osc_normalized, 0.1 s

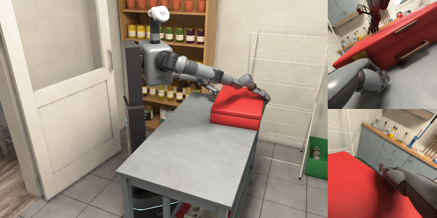R 788 -120 883, 13 16 -98, 87 -50 3, 0, tips 67 95 79, 27 82 105, 6 84 111, -16 79 106. L 560 146 806, 1 -23 -97, -80 58 -15, 0, tips 38 -63 102, 25 -43 66, 6 -40 63, -13 -37 60. Base. Camera -364 -1733 1748, 23 87 -44, 96 -27 -2

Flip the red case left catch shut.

[-0.006, 0.001, 0.001, 0.000, 0.000, 0.000, 1.00, 0.000, 0.000, 0.000, 0.000, 0.000, 0.000, 0.000, 0.000, 0.000, 0.000, 0.000, 0.000, 0.003, -0.003, 0.000, 0.000, 0.000, 0.000, 1.00, 0.000, 0.000, 0.000, 0.000, 0.000, 0.000, 0.000, 0.000, 0.000, 0.000, 0.000, 0.000, 0.000, 0.000, 0.000]
